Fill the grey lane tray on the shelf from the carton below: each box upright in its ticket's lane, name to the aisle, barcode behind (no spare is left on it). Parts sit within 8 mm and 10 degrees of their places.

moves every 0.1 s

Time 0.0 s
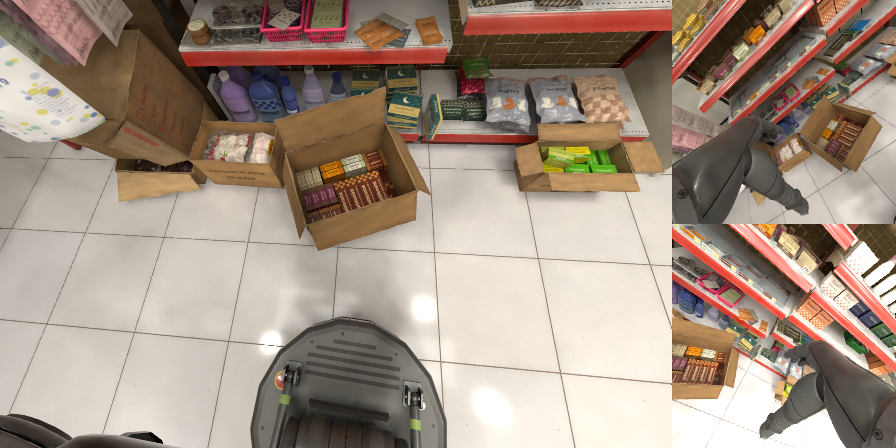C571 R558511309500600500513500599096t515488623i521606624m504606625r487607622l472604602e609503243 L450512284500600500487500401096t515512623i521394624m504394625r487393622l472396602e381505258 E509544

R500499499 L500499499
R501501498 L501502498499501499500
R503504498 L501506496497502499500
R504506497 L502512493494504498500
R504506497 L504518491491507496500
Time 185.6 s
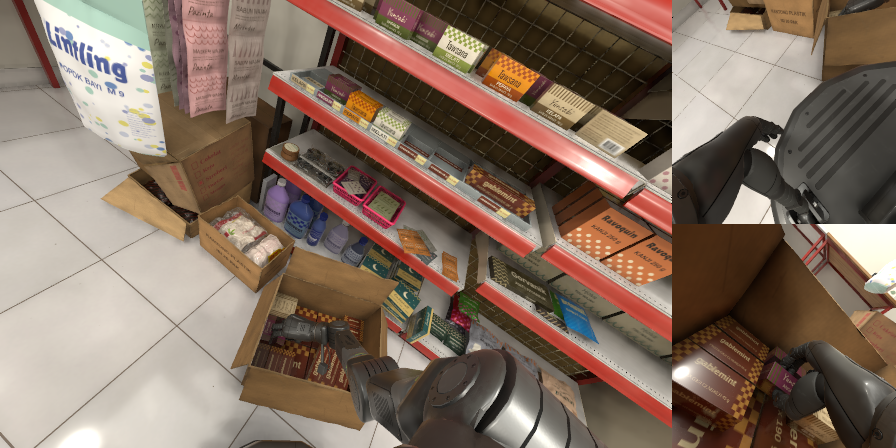C544 R530731320471595513406469513024t516530623i523569625m506569624r490540561l479540556e566630270 L484690193534593484544469415096t515512623i521394624m504394625r487393622l472396602e503603115 E452529

Rt504535484i497478494m500481493r500500497l500500498
R499499500l500500498
Rt504536483r500501497l500501498
hold
hold
Rr500501498l500501498
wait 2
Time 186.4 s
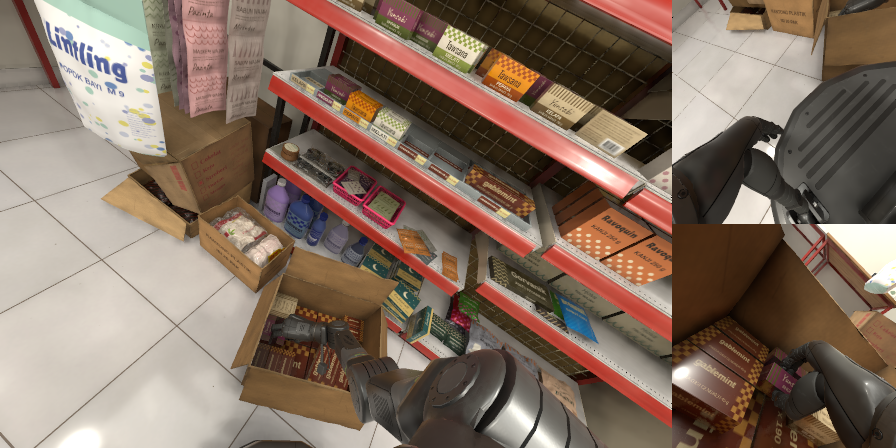C544 R530730320471595513406469513023t515530623i523568625m507568624r490541557l478541552e566630270 L484690193534593484544469416096t515512623i521394624m504394625r487393622l472396602e503603115 E452529

R500494500r499502499
R500488500
R500479500
R500472500
R500468499500500500500
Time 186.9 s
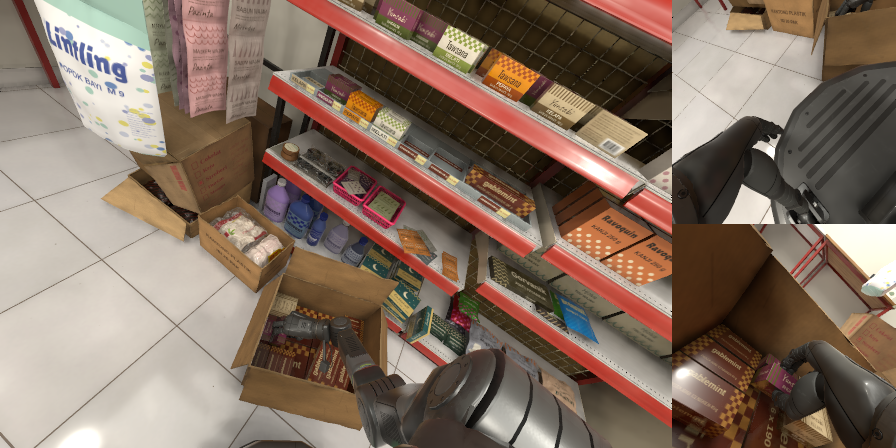C544 R530723320471595513406469513023t515530623i523568625m507568624r490543556l478541551e571631260 L484690193534593484544469415096t515512623i521394624m504394625r487393622l472396602e503603115 E452529

R500468499
R500475499
R499484500
R499492500
hold
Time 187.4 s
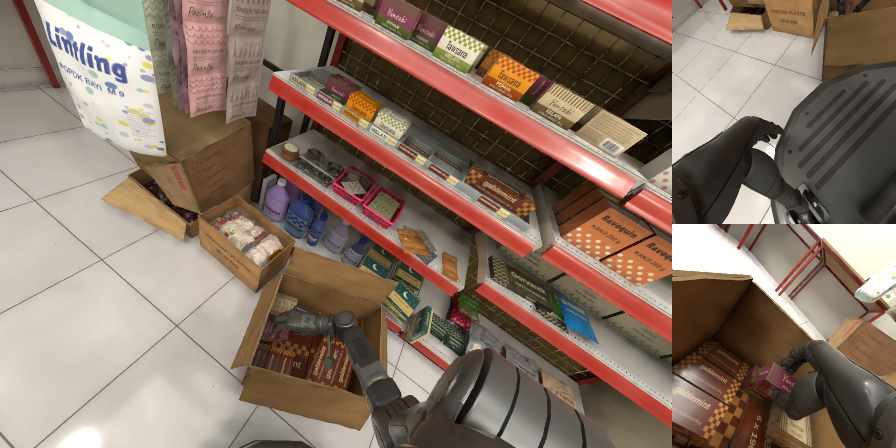C544 R530713320471595513406469513023t515530623i523568625m507568624r490543556l478541551e578630253 L484690193534593484544469416096t515512623i521394624m504394625r487393622l472396602e503603115 E452529

hold
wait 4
R500499501
hold
hold
hold
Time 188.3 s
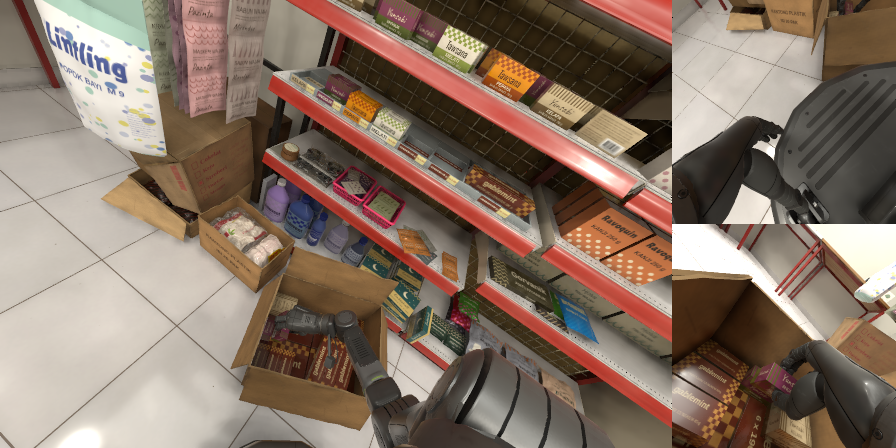C544 R530713320471595513406469513023t515530623i523568625m507568624r490543556l478541551e578630253 L484690193534593484544469416096t515512623i521394624m504394625r487393622l472396602e503603115 E452529

R500492500500502500500
R501484500499505499500
R501470503500510498500e517493479
R502459507501513498500e528488478
R502450510502515498500e530486479
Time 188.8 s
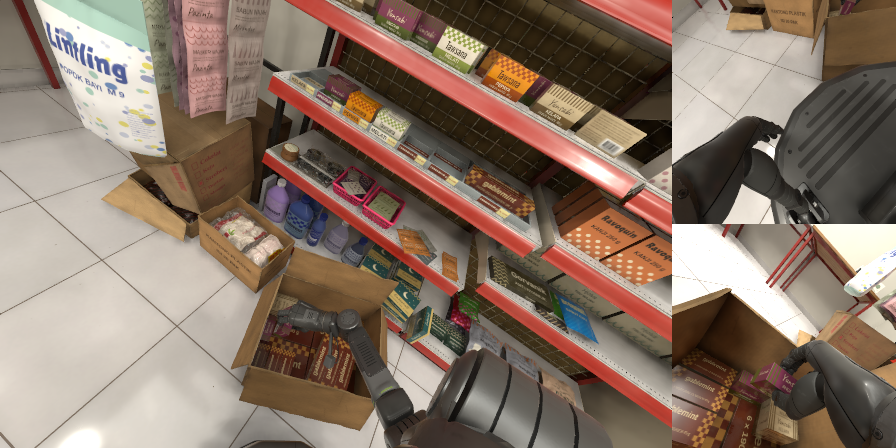C544 R530705321474595516407471522023t515530623i523568625m507568624r490543556l478541551e584627246 L484690193534593484544469416096t515512623i521394624m504394625r487393622l472396602e503604115 E452529

R503448512502516498500e522488480
R503445515503517498500e512492481
R505446517502516498500e510493487
R505444517501516499500e507495493
R505441519499517500500e506496500
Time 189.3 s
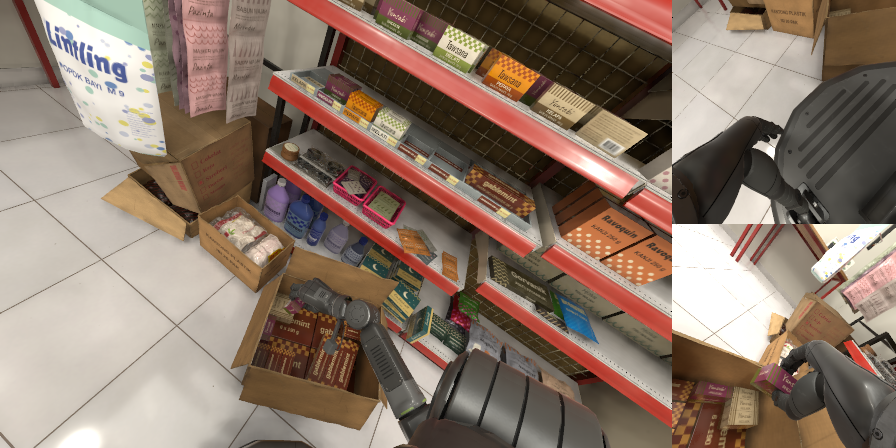C544 R533678329484596525415474546023t515530623i523568625m507568624r490543556l478541551e592622239 L484690193534593484544469415096t515512623i521394624m504394625r487393622l472396602e503603115 E452529

R505440518496518500500e497502505
R505438520494518500500e487509512
R505437521492520501500e480513523
R505439521491520502500e480512536
R504443519491519502500e483509543
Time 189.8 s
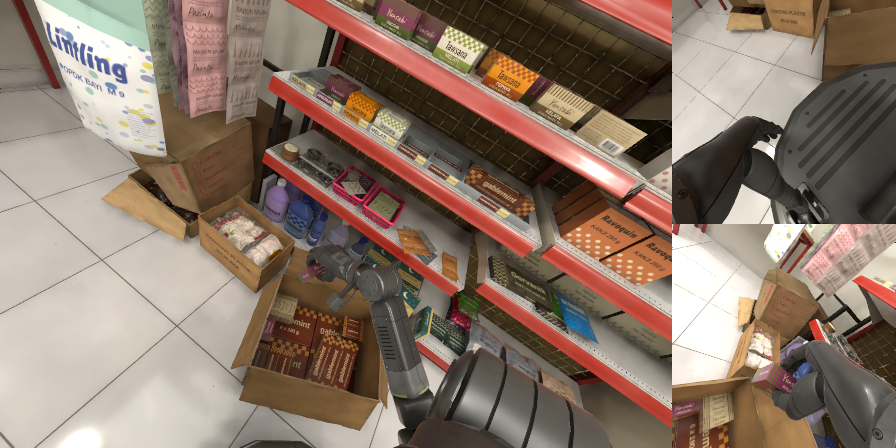C544 R536644340491598519438480576023t515530623i523568625m507568624r490543556l478541551e586626247 L484690193534593484544469416096t515512623i521394624m504394625r487393622l472396602e503603115 E452529

R503451516492516501500e486505545
R502464511495512500500
R502477507497508500500
R501489503
Rt505536483i499480493m498481492
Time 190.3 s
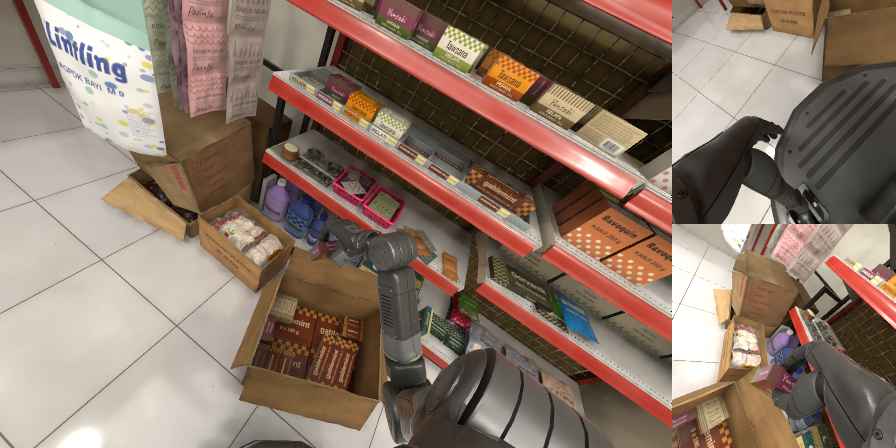C544 R537627345493599512454486588023t515530623i523568625m507568624r490543556l478541551e582627262 L484690193534593484544469416096t515512623i521394624m504394625r487393622l472396602e503603115 E452529

R499498499
hold
B501501500
B505505499
B513513496
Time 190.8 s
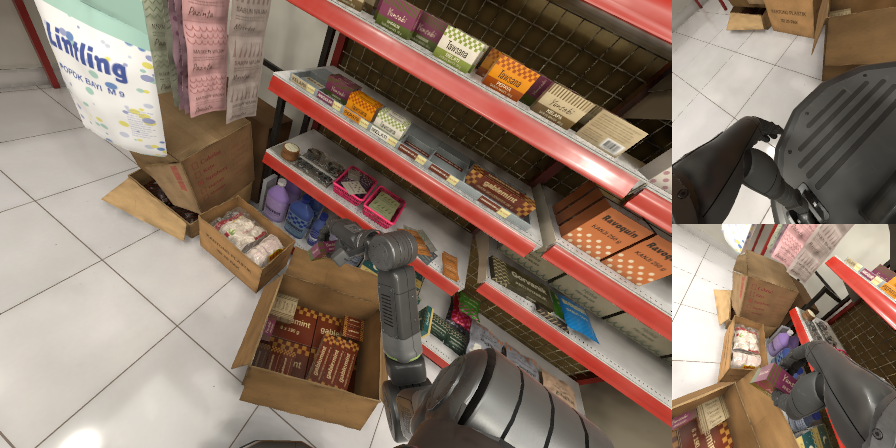C544 R537627345493599512454486588023t515530623i524568625m505568624r490543556l478541551e581627262 L483690193534593484544470416096t515512623i521394624m504394625r487393622l472396602e503603115 E452529

B522523494
R497499500500500499500 B531531491
R498499500 B538539490
B543544488
B546547487
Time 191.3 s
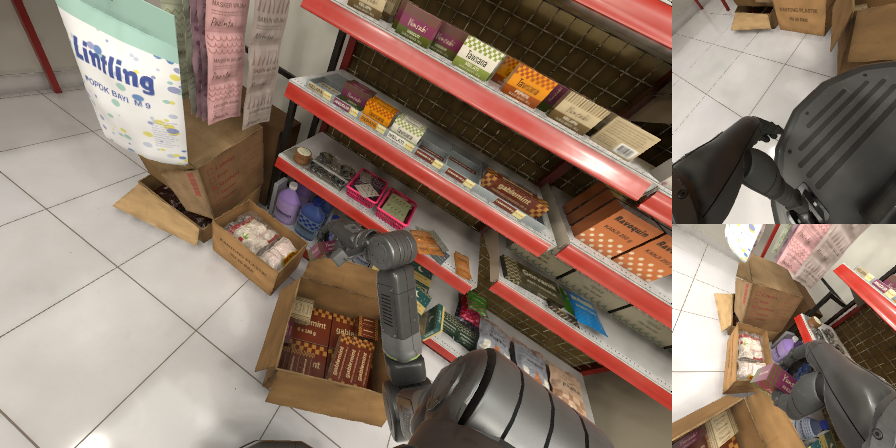C544 R537627345493599512454486588023t516530623i524568625m505568624r490543556l478541551e582627263 L484690193534593484544469415096t515512623i521394624m504394625r487393622l472396602e503603115 E452529

B546547487
B545545488
B542542488
B536536490
B529529492
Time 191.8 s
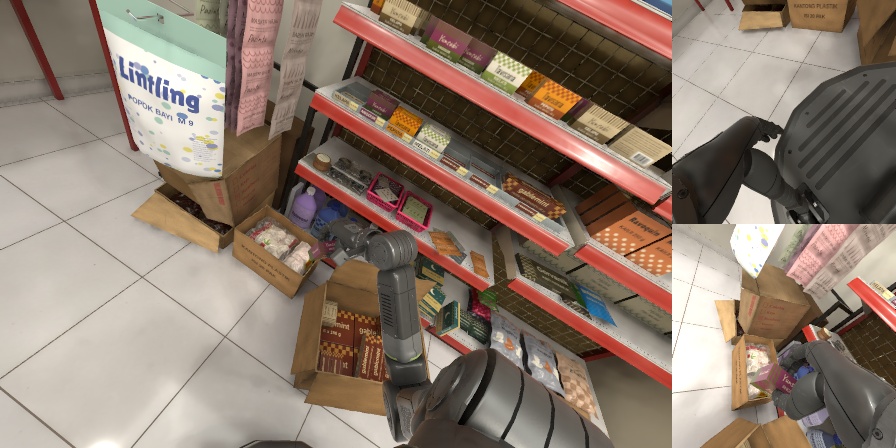C544 R538627345494599512454486588023t516530623i524568625m505568624r490543556l478541551e583627263 L485690193534593484544469415096t515512623i521394624m504394625r487393622l472396602e504603115 E452529

B520521494
B511511497
B508503498
B516500497
B532500493
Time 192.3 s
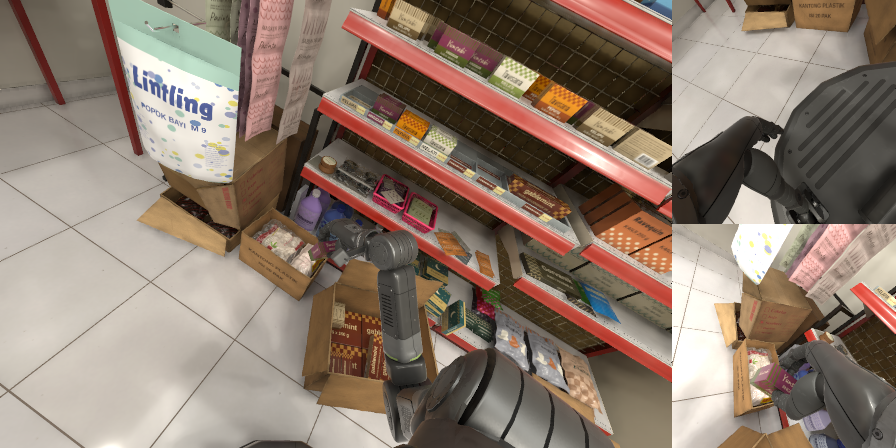C544 R537627346493599512454486588023t516529623i524568625m505568624r490543556l478541551e581628263 L483690193534593484544470415096t515512623i521394624m504394625r487393622l472396602e502604116 E452529

B547501490
B554501489
B555501489
B550501490
B539501492
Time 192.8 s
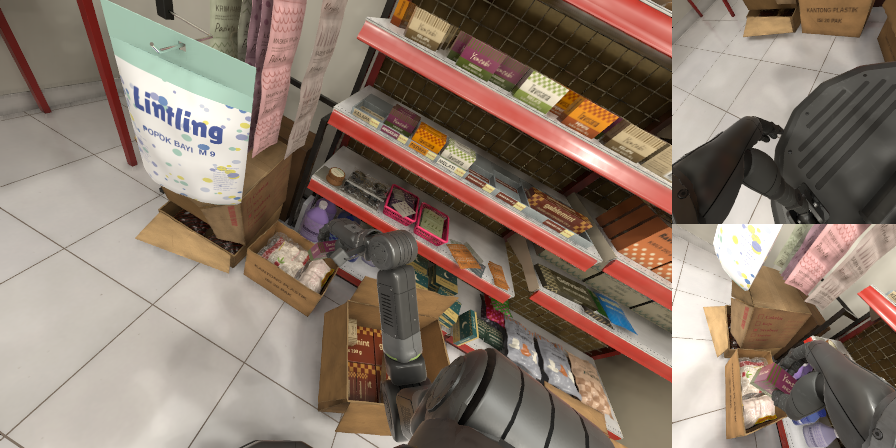C544 R537627345493599512454486588023t516530623i524568625m505568624r490543556l478541551e581627264 L484690193534593484544469416096t515512623i521394624m504394625r487393622l472396602e501603116 E452529

B523501495
hold
hold
hold
hold
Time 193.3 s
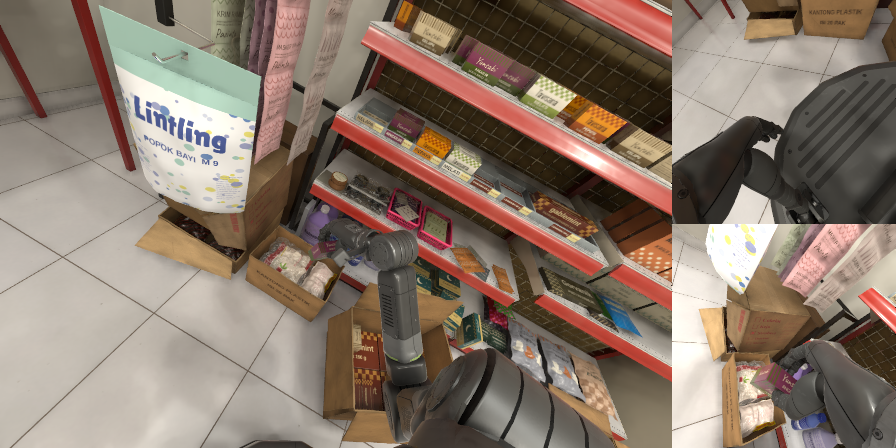C544 R537627345493599512454486588023t516529623i524568625m505568624r490543556l478541551e582627263 L484690193534593484544470415096t515512623i521394624m504394625r487393622l472396602e503603115 E452529

hold
hold
hold
R501494502501501500500i497479492m500482492
R503488507502503499500
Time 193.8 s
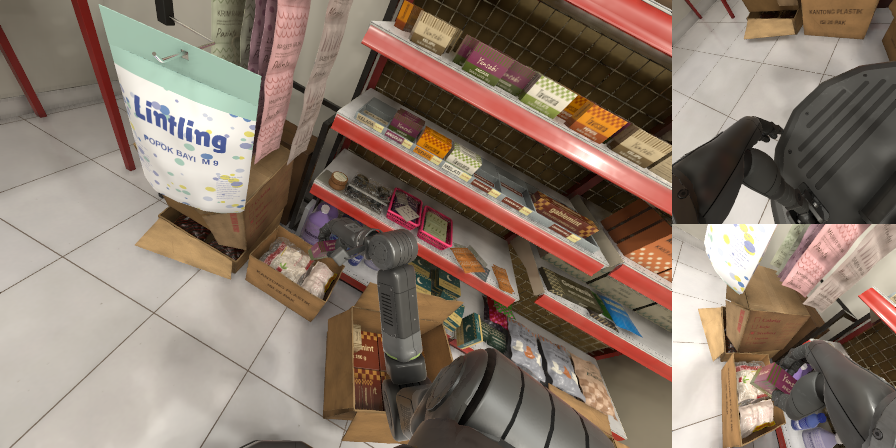C544 R538626346494599513455486588023t515529623i524568625m506568624r490543556l478541551e582627263 L484690193534593484544469416096t515512623i521394624m504394625r487393622l472396602e503603115 E452529

R506477514503506498500
R509468520504509498500
R512458527505513497500
R513451533507516497500
R514446536508517497500
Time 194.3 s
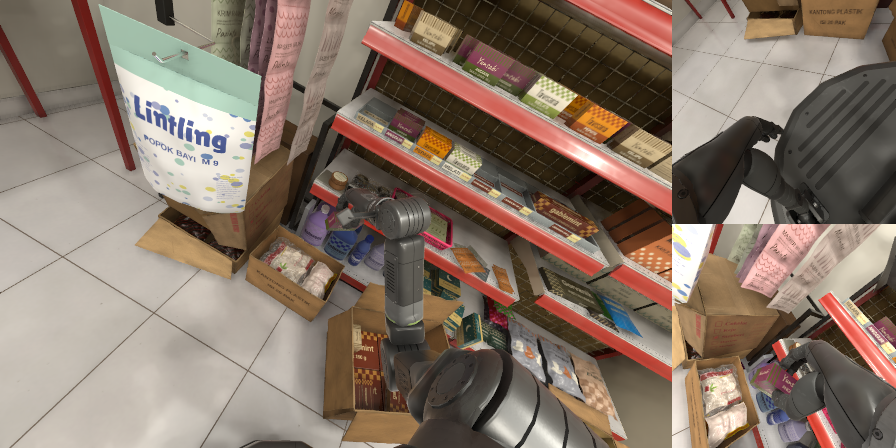C544 R543607360502597522474479594023t515529623i524568625m506568624r490543556l478541551e580623280 L484690193534593484544469416096t515512623i521394624m504394625r487393622l472396602e503603115 E452529

R515446536509518497500
R516446535510518497500
R516445536510518497500
R516445535510518497500
R516446534510518496500
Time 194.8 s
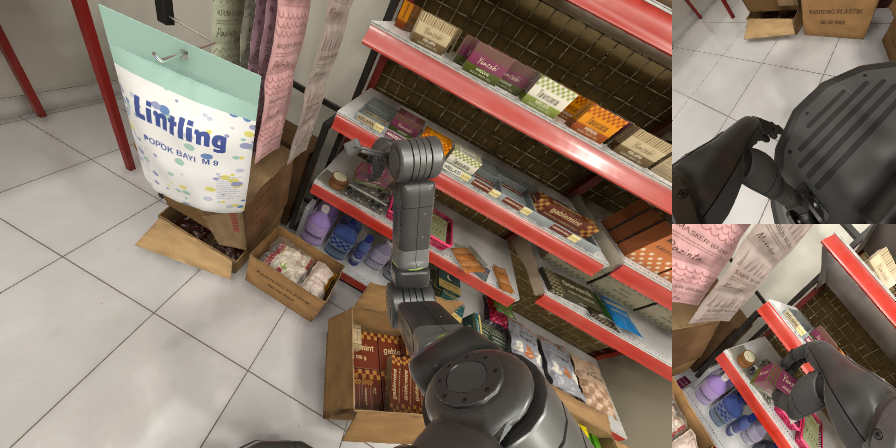C544 R551583377514593534500466594023t515529623i524568625m506568624r490543556l478541551e578607304 L484690193534593484544469416096t515512623i521394624m504394625r487393622l472396602e503603115 E452529

R516445534510519495500
R515447533509518495500
R514454531508516495500
R511465526506513496500
R508477519504509497500
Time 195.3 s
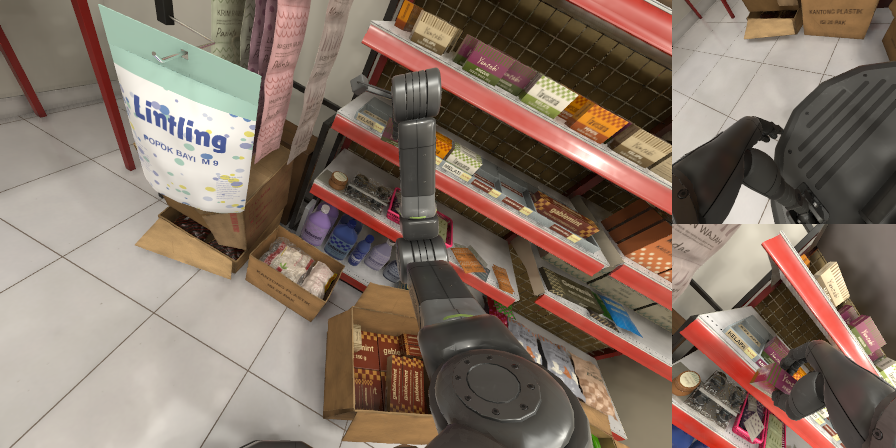C544 R560557395534586539525452584023t515529623i524568625m506568624r490543556l478541551e575587320 L484690193534593484544469416096t515512623i521394624m504394625r487393622l472396602e503603115 E452529

R506486513503506498500
R503494506t506537483
hold
hold
hold
hold
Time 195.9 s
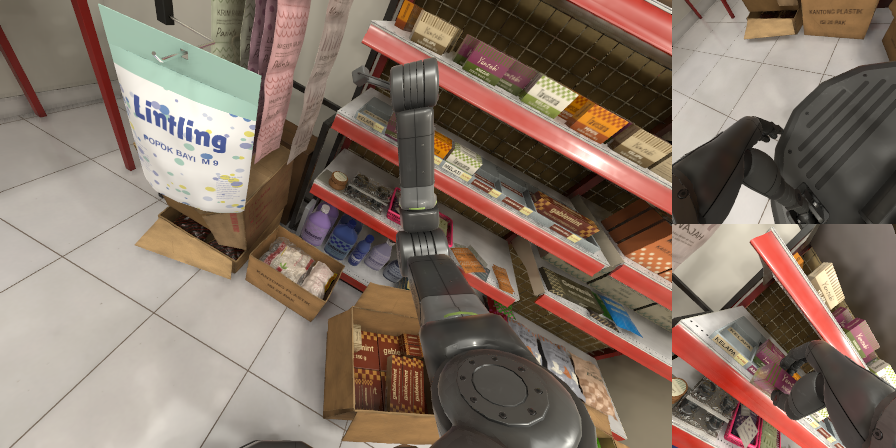C544 R561555398536585539528450582023t517529623i524568625m506567624r490543556l478541551e574584322 L484690193534593484544469415096t515512623i521394624m504394625r487393622l472396602e503603114 E452529

hold
R499497498
hold
R499497498
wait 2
R504499508499500499500
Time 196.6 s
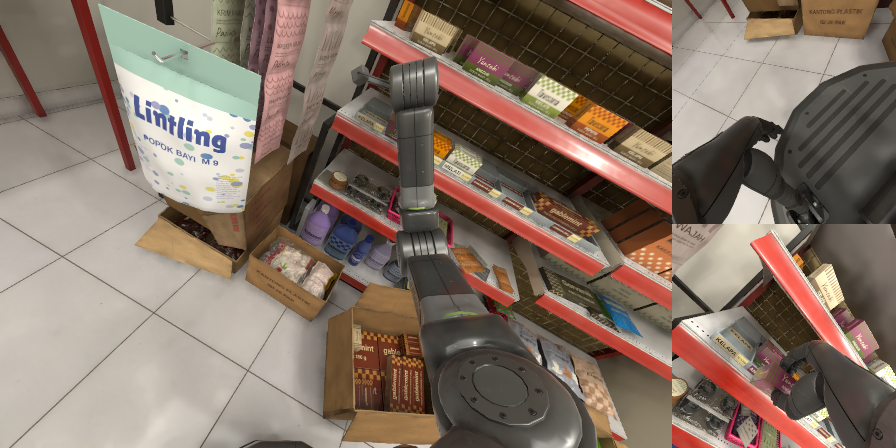C544 R561555398536585539527450582023t517529623i524568625m506567624r490543556l478541551e574584322 L484690193534593484544469415096t515512623i521394624m504394625r487393622l472396602e503603115 E452529

R508499518498501498500
R510499523499501498500
R510499522
R510500522
R510499521
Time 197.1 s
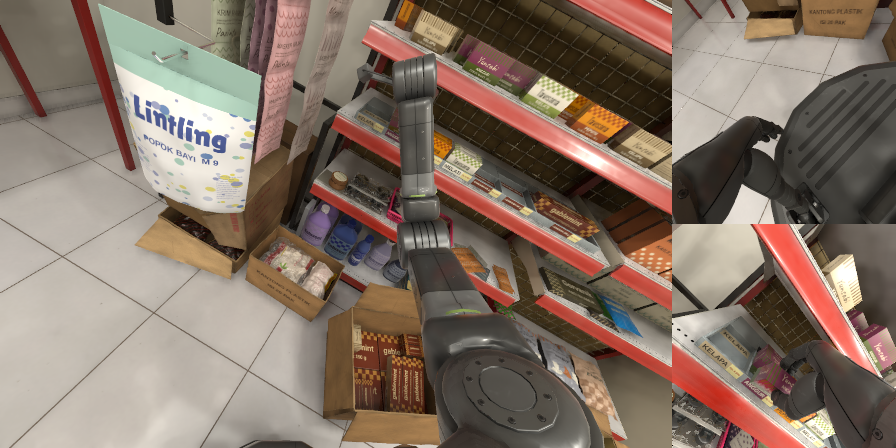C544 R566556410539585537527452583023t517529623i524568625m506567624r490543556l478541551e573581324 L484690193534593484544469415096t515512623i521394624m504394625r487393622l472396602e503603114 E452529

R509499518
R507499515
R504503510498500501500
R501505504496500502500
R498504502496500502500
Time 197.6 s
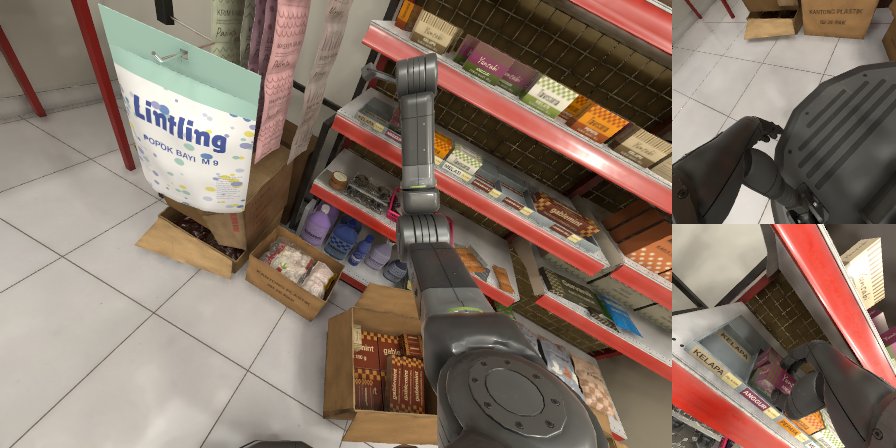C544 R568558416537586534528454585023t517529623i524568625m506567624r490543556l478541551e571578325 L484690192534593484544469415096t515512623i521394624m504394625r487393622l472396602e503603114 E452529

R496501502497500502500t503537483
R499502503497501505500
R503504504497501508500
R506504505497500508500
R507502506498500506500
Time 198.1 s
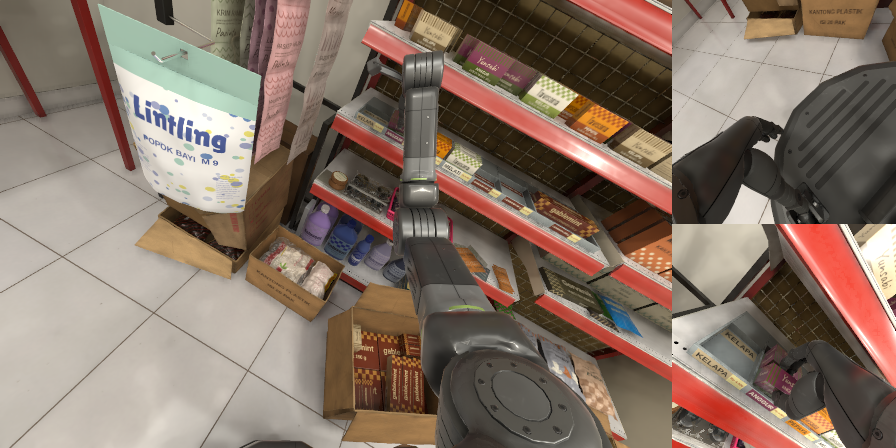C544 R569561418528592528533463587023t515529623i524568625m506568624r490543556l478541551e568576327 L484690193534593484544469415096t515512623i521394624m504394625r487393622l472396602e503603114 E452529

R508500507500500504500
R508500508502500502500
R507500508504500500500
R505500507505500499500
R503499506
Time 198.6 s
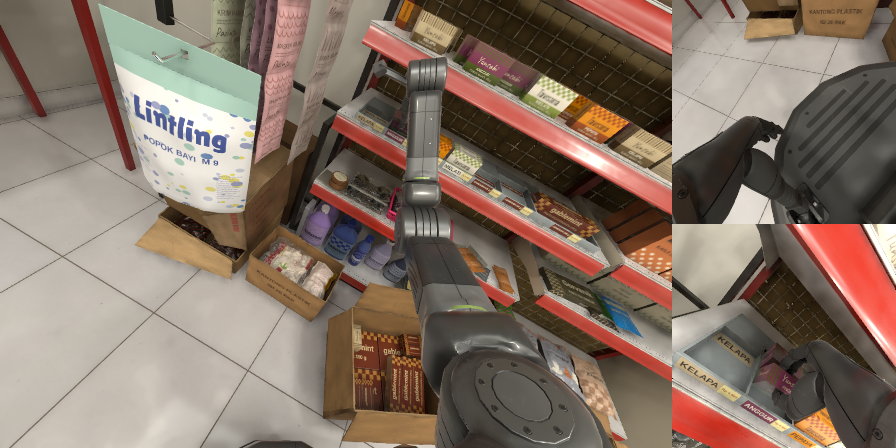C544 R572562423526591531534461586023t515529623i524568625m506568624r490543556l478541551e569575327 L484690193534593484544469415096t515512623i521394624m504394625r487393622l472396602e503603114 E452529

R502499505
hold
R501498500
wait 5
R501497499t506537483
hold
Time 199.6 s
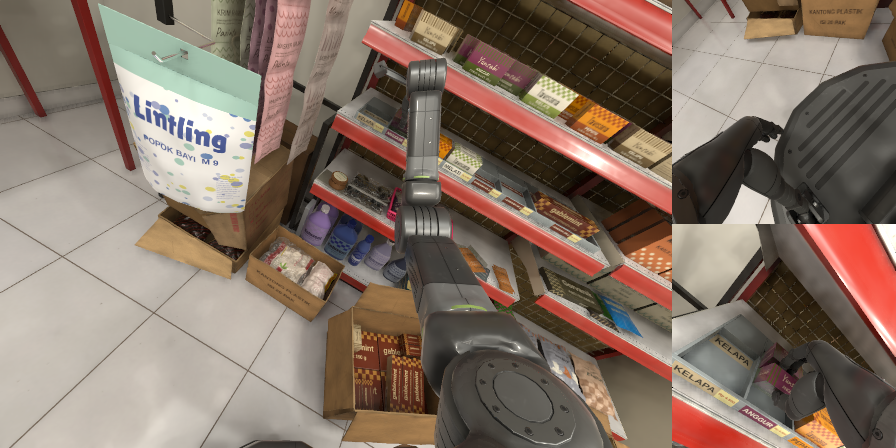C544 R573562424526591532534460585023t515529623i524568625m506568624r490543556l478541551e569574327 L484690192534593484544469415096t515512623i521394624m504394625r487393622l472396602e503603114 E452529

hold
hold
R499499497499500500500
R499500496t503529488i498484495m499487495
R498499496499500500500t501510498i499495499m500495499
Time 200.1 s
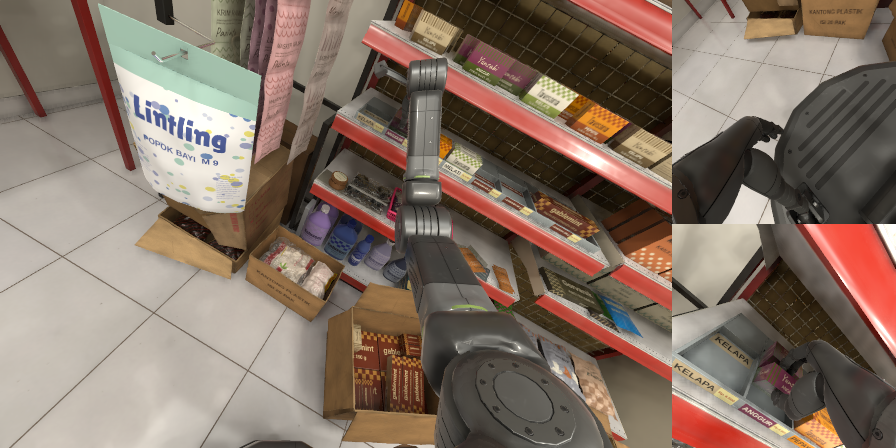C544 R573562424526591531534461586024t516529623i524568625m506567624r490543556l478541551e569574327 L484690192534593484544469415096t515512623i521394624m504394625r487393622l472396602e503603114 E452529

Rt500499500i500501500m500501500
R500498499
R501499501501500500500i500499500
R502499502502500500500i500499500
R501499501502500499500t500497500i500504500m500504500
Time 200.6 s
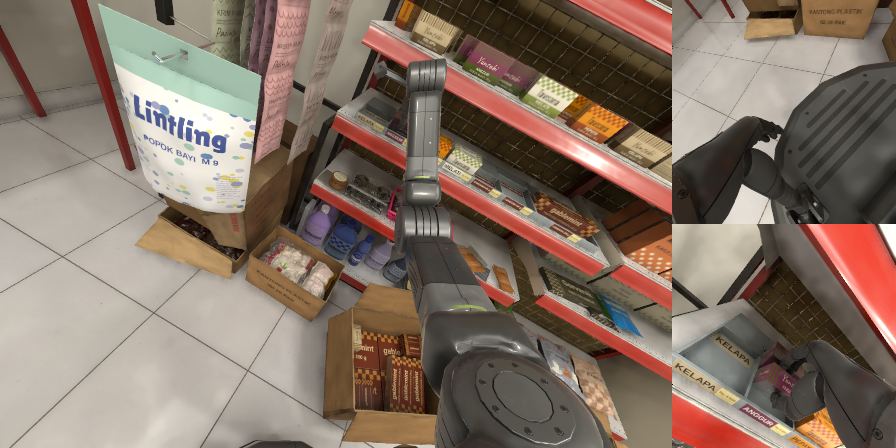C544 R573562424526591532534460585028t516526624i524569625m506569625r490543556l478541551e569575327 L484690193534593484544469415096t515512623i521394624m504394625r487393622l472396602e503603114 E452529

R501497500504500498500t499492500i500507500m500507500r500498504l500500503
R501494500505500498500r500499504l500499503
R501493500506500498500t499492501i500505500m500506501r501497504
R500492500507500498500t500496501r500499505l501498505
R500493501507500497500t500496501i500506500m500505501r500500504l500499503
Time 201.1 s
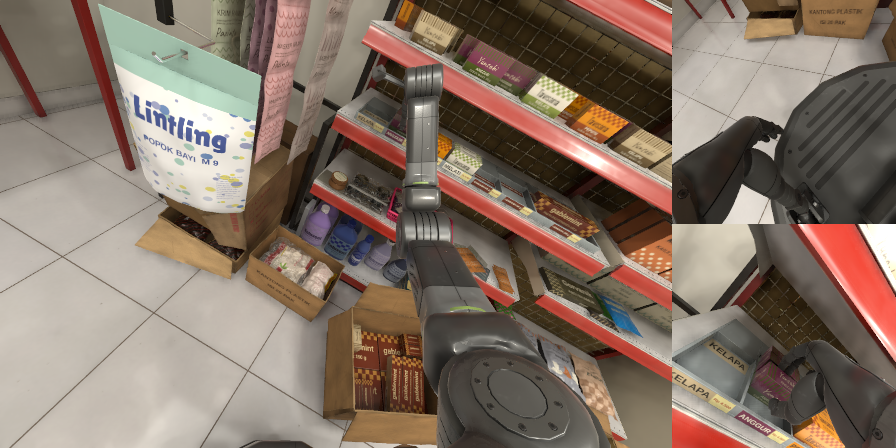C544 R573561425529588538532453582044t515518624i524576625m506577625r490541560l478540554e571577326 L484690193534593484544469415096t515512623i521394624m504394625r487393622l472396602e503603114 E452529

R501493501506500498500m500502500r500500504l500500503
Rt500498500i500502500l500500502
R500497497i500499500m500499500r500500502l501499502
R497497492502500499500i500498500m500499500r500500502l501500501
R494497485503500498500l501500501
